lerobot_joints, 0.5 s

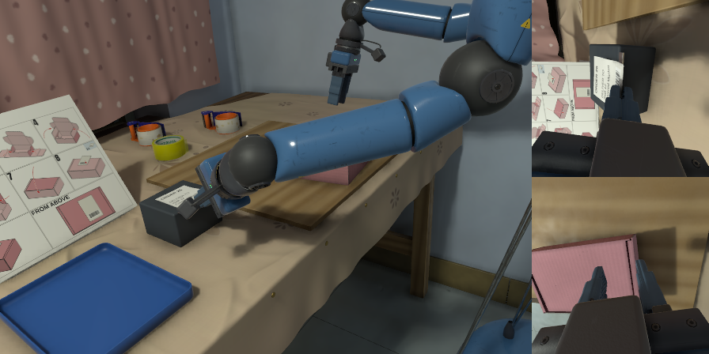R joints -15 26 76 9 -90 4, 608 -38 149, 17 21 -96, 23 -96 -17, 40. L joints 43 12 69 55 -54 -165, 570 469 89, 82 -14 -55, -54 9 -83, 4. Torso joints 770. Base. Camera -15 880 434, 65 -64 -41, -73 -67 -11
{"right_j1.pos": -14.9, "right_j2.pos": 25.7, "right_j3.pos": 76.4, "right_j4.pos": 9.3, "right_j5.pos": -89.6, "right_j6.pos": 3.6, "right_grip.pos": 43, "left_j1.pos": 42.8, "left_j2.pos": 11.9, "left_j3.pos": 69.4, "left_j4.pos": 54.8, "left_j5.pos": -54.2, "left_j6.pos": -165.0, "left_grip.pos": 4, "t1.pos": 770.2, "forward.pos": 0.0, "left.pos": 0.0, "turn_left.pos": 0.0}

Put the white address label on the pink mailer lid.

{"right_j1.pos": -14.9, "right_j2.pos": 25.7, "right_j3.pos": 76.5, "right_j4.pos": 9.3, "right_j5.pos": -89.7, "right_j6.pos": 3.6, "right_grip.pos": 43, "left_j1.pos": 42.8, "left_j2.pos": 11.3, "left_j3.pos": 72.5, "left_j4.pos": 52.5, "left_j5.pos": -55.9, "left_j6.pos": -162.7, "left_grip.pos": 0, "t1.pos": 770.0, "forward.pos": -0.1, "left.pos": -0.1, "turn_left.pos": 0.0}
